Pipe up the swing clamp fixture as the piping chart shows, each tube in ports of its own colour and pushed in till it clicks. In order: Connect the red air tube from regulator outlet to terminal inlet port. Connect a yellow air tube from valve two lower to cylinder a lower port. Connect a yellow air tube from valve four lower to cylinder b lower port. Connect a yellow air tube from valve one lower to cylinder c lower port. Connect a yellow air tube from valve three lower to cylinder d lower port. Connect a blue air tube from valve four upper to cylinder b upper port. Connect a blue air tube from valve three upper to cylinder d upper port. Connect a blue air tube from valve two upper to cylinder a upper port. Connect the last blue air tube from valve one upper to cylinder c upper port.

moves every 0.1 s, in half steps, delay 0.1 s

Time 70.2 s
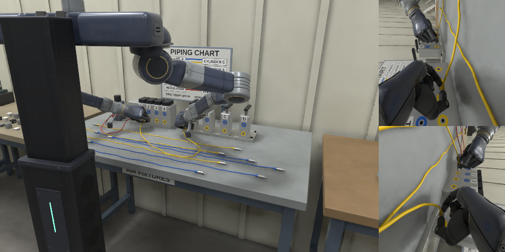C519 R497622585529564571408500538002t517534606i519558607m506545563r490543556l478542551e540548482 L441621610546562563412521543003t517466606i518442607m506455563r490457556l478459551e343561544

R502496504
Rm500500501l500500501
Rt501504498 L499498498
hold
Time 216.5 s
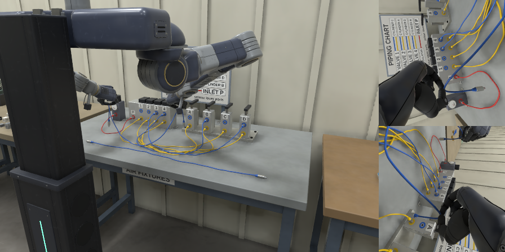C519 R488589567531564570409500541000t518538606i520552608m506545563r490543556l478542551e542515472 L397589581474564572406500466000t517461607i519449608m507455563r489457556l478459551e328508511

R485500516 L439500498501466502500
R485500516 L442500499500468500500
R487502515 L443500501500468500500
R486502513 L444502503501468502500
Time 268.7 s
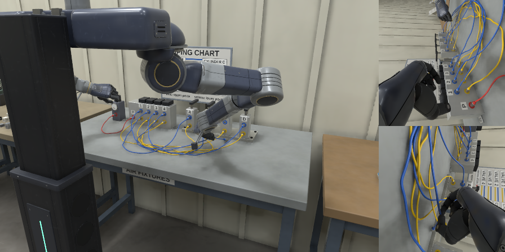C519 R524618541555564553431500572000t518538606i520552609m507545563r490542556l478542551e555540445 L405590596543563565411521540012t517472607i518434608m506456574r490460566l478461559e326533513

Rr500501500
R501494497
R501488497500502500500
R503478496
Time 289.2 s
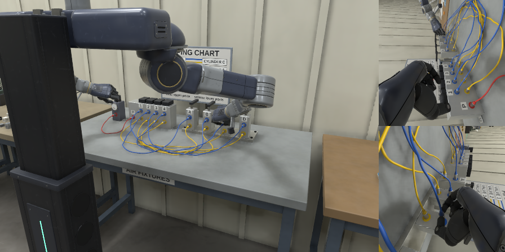C519 R541610567529564571408500538002t517534606i519558608m507545564r490543556l478542551e552545451 L405590596543563565411521540012t517472607i518434608m506456574r490460566l478461559e326533513

R501498502496500502500
R502500504
R503500505
R503500505
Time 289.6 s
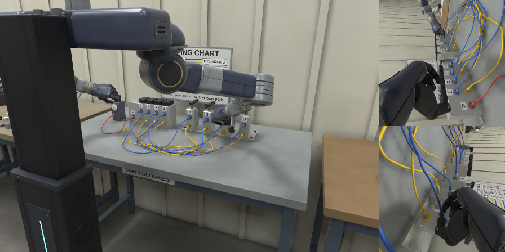C519 R542610568529566570408500538002t517534606i519558608m507545564r490543556l478542551e551544453 L405590596543563565411521540012t517472607i518434608m506456574r490460566l478461559e326533513

R504498503
hold
hold
hold
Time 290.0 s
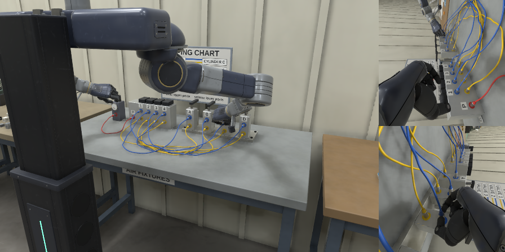C519 R542610568529566570408500538002t517534606i519558608m507545564r490543556l478542551e551544454 L405590596543563565411521540012t517472607i518434608m506456574r490460566l478461559e326533513

hold
R501498502t501506497i501494497r500499501
Rt501509496i501491495r500499500
R504498503t501510495i501490494
R505500506t501512494i502488493
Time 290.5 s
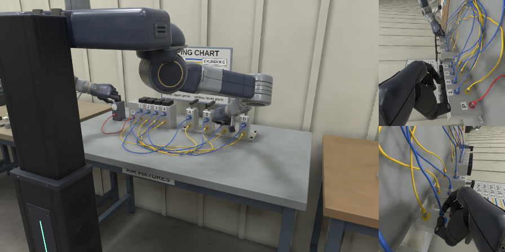C519 R542610569529566570408500538002t518534606i518558608m507545564r490543557l478541552e551544454 L405590596543563565411521540012t517472607i518434608m506456574r490460566l478461559e326533513

R506500508t502514492i503486492m500500499r500501499l500500499
R509500509t501516491i503485491
R508498507t502519489i504483489
R507498506t501515492i503486492
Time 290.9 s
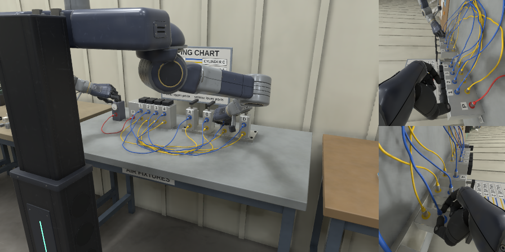C519 R542610570528566570408499538002t519534606i519557607m507545563r490543556l478541551e550545455 L405590596543563565411521540012t517472607i518434608m506456574r490460566l478461559e327533513

Rt500505498i500495498
R505498502t500499500i500501500
R503500501t500497500i500502500
R501500497t500496501i500503500
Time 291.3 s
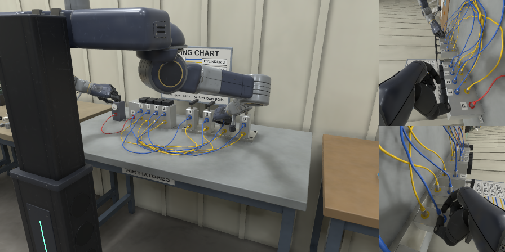C519 R543610571529566570408500538003t519533606i518558607m507545563r490543556l478541551e550545456 L405590596543563565411521540012t517472607i518434608m506456574r490460566l478461559e327533513

R497500493t500497500
R496498487i499504500m500499503r500499502l500500501
R492500473502502499500t499499500i499504500m500499506r500498505l501498505
R491500462504504498500r500499504l500499504
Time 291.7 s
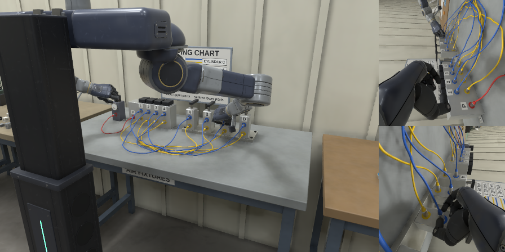C519 R542610568529565570408500539008t519530606i518563607m507544566r490542558l478541552e551544453 L405590596543563565411521540012t517472607i518434608m506456574r490460566l478461559e326533513

R493500470504504498500m500500506r500497504l501498504
Rt499500500m500500506r500498504l501499504
Rl501499504
Rr500500502
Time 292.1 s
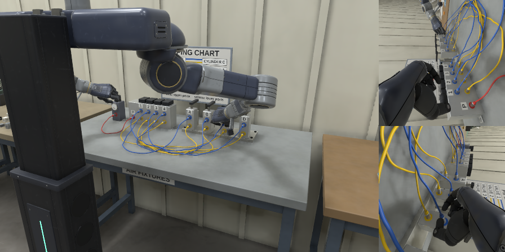C519 R541610564531564570409500541009t518530606i518564607m507543573r490540564l479539558e553544449 L405590596543563565411521540012t517472607i518434608m506456574r490460566l478461559e326533513

Rr500500502
hold
R497500495t500505500i501495500
R490504489r500501501
R489504490i500495500
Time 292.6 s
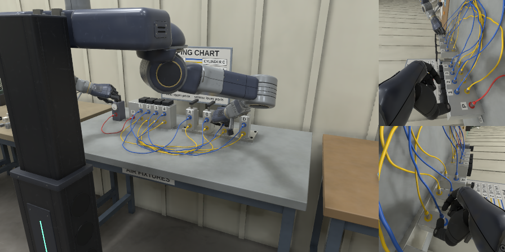C519 R541611564531564570409500541005t517532606i518561608m507544574r490540565l479539559e553545448 L405590596543563565411521540012t517472607i518434608m506456574r490460566l478461559e326533513

Ri500495500
Rt500501500i500495500
Rt500502500i501495500
Rt500503500i501495500
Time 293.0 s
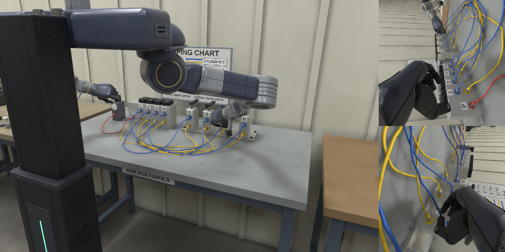C519 R539611563531564570409500541000t518535606i519555608m507544574r490540566l479539559e553545448 L405590596543563565411521540012t517472607i518434608m506456574r490460566l478461559e326533513

R499496498t500503500
R499494498t500503500i500495499
R499492498t500504500
R502494499t500505499i501495498
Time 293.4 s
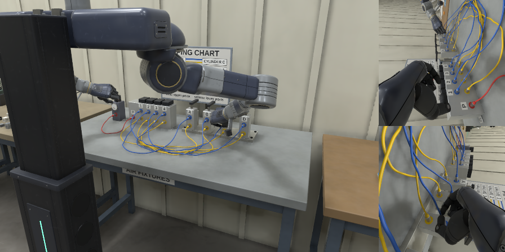C519 R539611563531564570409500541000t518537607i519552608m507544574r490540566l479539559e553544448 L405590596543563565411521540012t517472607i518434608m506456574r490460566l478461559e326533513

R504496505t500504497i501496497
R507496510t502512492i503488492m500500498r500500497l500501498
R508496512t503519487i504482486m500500497
R510498513t503522486i505481485m500500497r500500497l501500497
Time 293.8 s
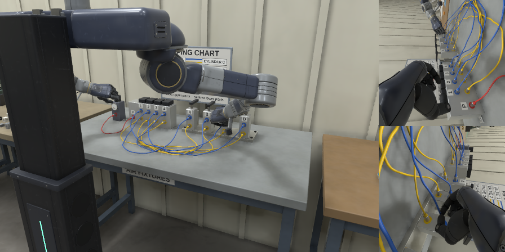C519 R540610564531564570409500540000t518538606i519551607m507544572r490540565l479539558e553544449 L405590596543563565411521540012t517472607i518434608m506456574r490460566l478461559e326533513

R511498515m500500497r500500497l501501498
R511498515m500500497r500500497l501501498
R516498515m500500497r500500497l500500498
R516498515m500500497r500500497l500500498
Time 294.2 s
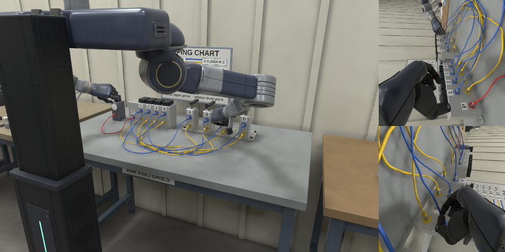C519 R540610565531564570408500540000t518538606i519551607m507544569r490540561l479540555e552544451 L405589595543563565411521540012t517472607i518434608m506456574r490460566l478461559e327533513

R510498515m500500497l500500498
R509496514m500500497r500501497l500501498
R513496514i504481487m500500497l500501498
Rm500501498
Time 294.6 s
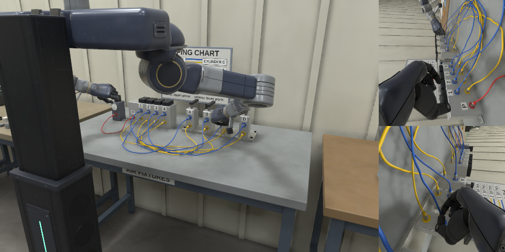C519 R540610566530565570408500540000t518538605i519551606m507544565r490541558l479541552e552544452 L405589595543563565411521540012t517472607i518434608m506456574r490460566l478461559e327533513

R515496513r499501499l500501499
hold
Rr500501499
Rm500500499r500502499
Rt502519489i503484489m499500500r500501500
R512496512t501508496i501496496m499499505r500498502l500500502
R511496508t499495500i498510500m500501507r500498505l501497505
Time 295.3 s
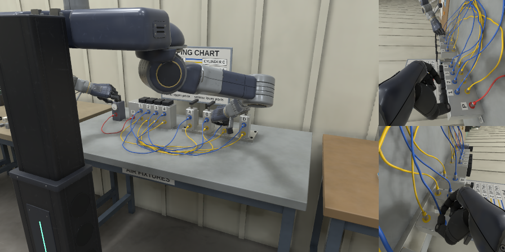C519 R540610566530564570408500540000t518538605i520551606m506544564r490542557l478542552e552544452 L405589595543563565411521540012t517472607i518434608m506456574r490460566l478461559e327533513

R506496504t499490502i498515501m500499510r500498509l501496506
R501492497t498487505i497515503l501498506
R497486488t497488505i499508502
R495476476t498494501i499502501
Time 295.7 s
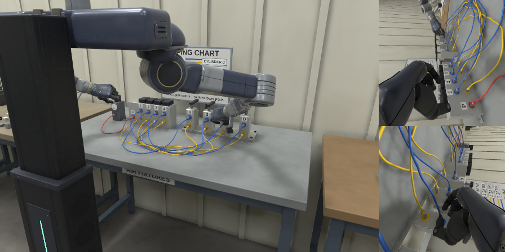C519 R541608566531564570409500541013t518527608i517567608m506543574r490540565l479539559e553543450 L405590596543563564411521539012t517472607i518434608m506456574r490460566l478461559e327533513

R495466462t500500499i500499500
R498460450t500502499
R502456439
R506456429
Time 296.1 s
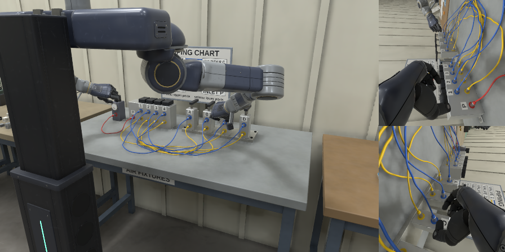C519 R540600556531564570409500541013t517527607i517566608m506543574r490540566l479539559e557534441 L405590596543563565411521540012t517472607i518434608m506456574r490460566l478461559e326533513

R511460421
R510462424
R509466431
R505474446
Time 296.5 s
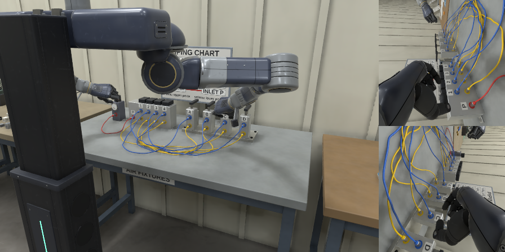C519 R542592540531564570409500541013t517527607i517566608m506543574r490540566l479539559e558526425 L405590596543563565411521540012t517472607i518434608m506456574r490460566l478461559e326533513

R502484463
R501490479
hold
R501498497
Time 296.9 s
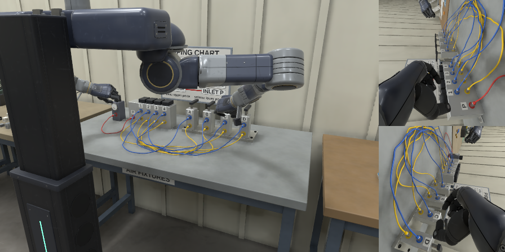C519 R543590535531564570409500541013t517527607i517566608m506543574r490540566l479539559e558524419 L405590596543563565411521540012t517472607i518434608m506456574r490460566l478461559e327533513

hold
hold
hold
hold
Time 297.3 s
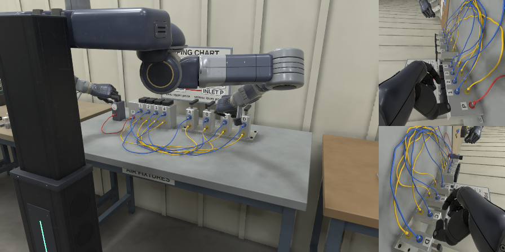C519 R543590535531564570409500541013t517527607i517566608m506543574r490540566l479539559e558524419 L405590596543563565411521540012t517472607i518434608m506456574r490460566l478461559e326533513

hold
hold
hold
hold
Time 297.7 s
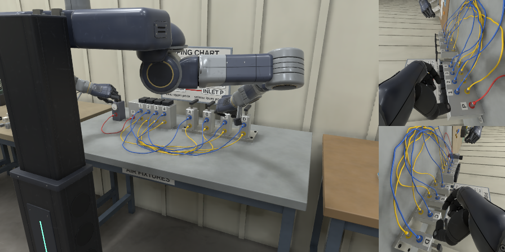C519 R543590535531564570409500541013t517527607i517566608m506543574r490540566l479539559e558524419 L405590596543563565411521540012t517472607i518434608m506456574r490460566l478461559e326533513

done
